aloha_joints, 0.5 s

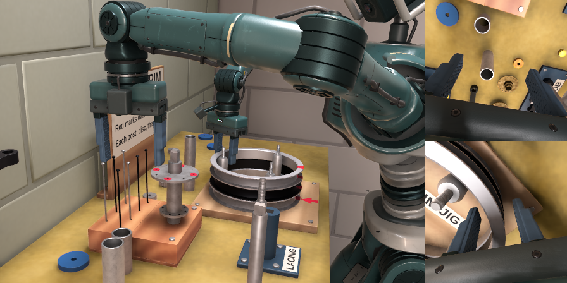R joints 109 20 -116 105 -76 67 18, 410 -47 88, -1 1 -100, 86 -51 -1, 43. L joints 131 62 -126 85 -71 96 -70, 462 421 234, -4 0 -100, -100 -4 4, 83. Torso joints 447. Base. Camera 176 1013 456, 24 -93 -29, -96 -26 4
[2.293, 1.075, -2.196, 1.479, -1.242, 1.667, -1.215, 0.75, 1.905, 0.345, -2.030, 1.825, -1.322, 1.170, 0.319, 0.39, 0.447, 0.000, 0.000, 0.000]

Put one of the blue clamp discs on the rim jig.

[1.984, 0.839, -2.182, 1.130, -1.228, 1.475, -1.302, 0.72, 2.015, 0.465, -1.998, 1.839, -1.229, 1.269, 0.227, 0.71, 0.447, 0.000, 0.000, 0.000]
